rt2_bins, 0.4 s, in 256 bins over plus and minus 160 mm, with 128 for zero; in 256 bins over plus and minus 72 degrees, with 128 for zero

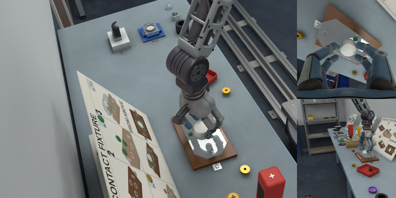R 732 218 64, -10 -4 -99, 56 -83 -3, 46, tips 19 -30 147, 18 32 146, -18 30 147, -18 -30 146. Base. Camera 940 869 924, -8 -68 -72, -95 28 -16

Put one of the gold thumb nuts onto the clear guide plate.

0 112 165 135 134 126 198 206 128 134 128 128 123 128 128 122 128 128 134 128 128 128 128
